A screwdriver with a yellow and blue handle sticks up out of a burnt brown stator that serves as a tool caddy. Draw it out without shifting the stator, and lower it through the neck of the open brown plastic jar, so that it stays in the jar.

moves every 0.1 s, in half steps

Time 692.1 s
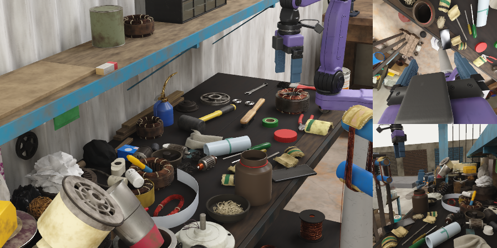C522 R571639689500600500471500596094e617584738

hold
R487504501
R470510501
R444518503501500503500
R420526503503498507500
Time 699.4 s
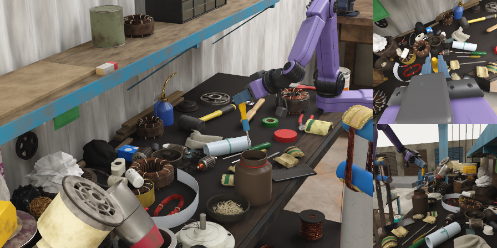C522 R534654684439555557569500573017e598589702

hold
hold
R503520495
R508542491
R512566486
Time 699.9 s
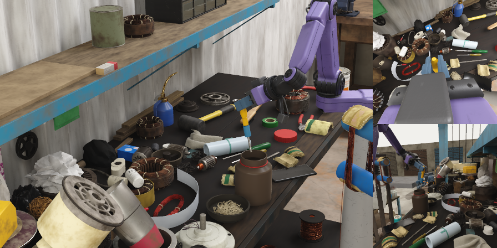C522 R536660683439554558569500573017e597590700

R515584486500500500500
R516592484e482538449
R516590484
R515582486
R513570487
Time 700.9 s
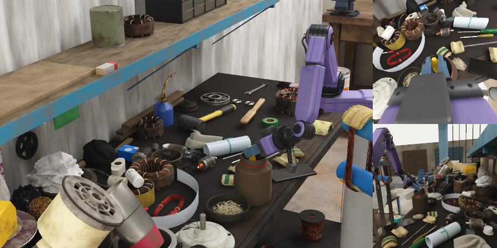C522 R542694677439554558569500573017e591606678

R502512497
R501506498
hold
hold
R500500500500500500510
R500500500500500500509
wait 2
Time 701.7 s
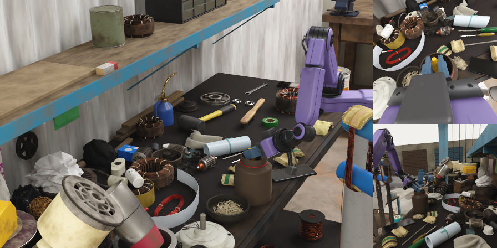C522 R542695677439554558569500573027e590607677

hold
hold
R501498498
R506484495
R513464487500500500520
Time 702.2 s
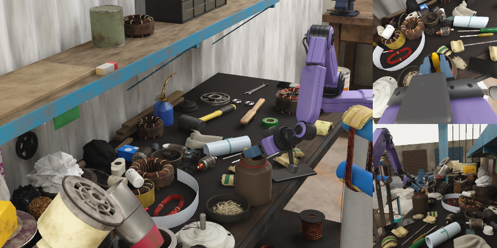C522 R543693676439555558569500573026e591606677

R521440480
R525422478500500500540
R524414480500500500540
R519418484500500500540
R511438488502500501535
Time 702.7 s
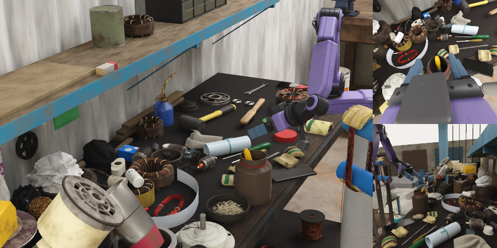C522 R549672670439555557568500573083e599596685

R506460495
R501480498
hold
R500500500
hold
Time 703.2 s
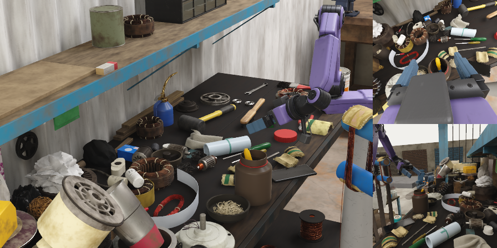C522 R549668670439554558568500573094e600594687

hold
hold
hold
hold
hold
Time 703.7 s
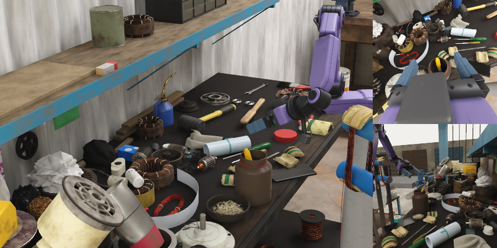C522 R549668670439554558568500573094e600594687

done
